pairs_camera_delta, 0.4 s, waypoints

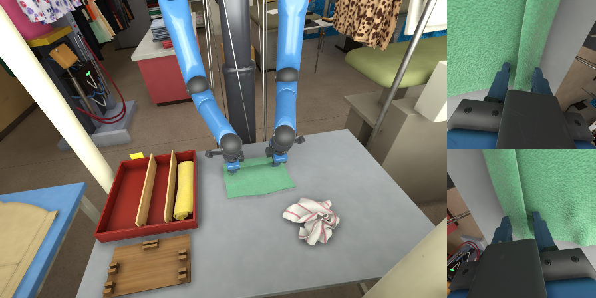R 40 73 938, 7 39 92, 13 91 -40, 37. L 219 44 937, 6 39 92, -14 -91 40, 39. Base. Camera 708, -12 -74 -66

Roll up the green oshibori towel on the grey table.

R: position x=-1 y=-6 z=-14 rotation rx=-9.5 ry=+1.3 rz=+0.2 grip=+23 | L: position x=-2 y=-6 z=-14 rotation rx=-9.7 ry=+1.6 rz=-0.1 grip=+21 | base forward=+0 left=+0 turn_left=+0.0
